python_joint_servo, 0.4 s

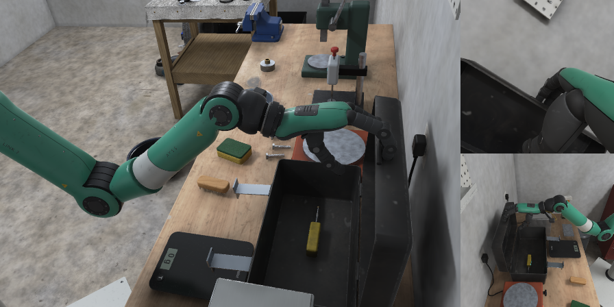R joints 37 34 98 -10 -58 7, 717 -494 317, 43 -43 -80, 56 -56 61, 79, tips 21 9 153, 29 108 154, 6 109 155. Camera 263 -901 832, 33 70 -64, 86 -50 -10
arm.servo_j([0.642, 0.591, 1.709, -0.167, -1.012, 0.129])
arm.gripper.move(0.079)
arm.move_thumb(0.021, 0.009, 0.153)
arm.move_index(0.029, 0.108, 0.154)
arm.move_middle(0.006, 0.109, 0.155)

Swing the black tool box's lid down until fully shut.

arm.servo_j([0.612, 0.313, 1.968, -0.248, -0.796, 0.189])
arm.gripper.move(0.075)
arm.move_index(0.030, 0.105, 0.154)
arm.move_middle(0.006, 0.105, 0.155)
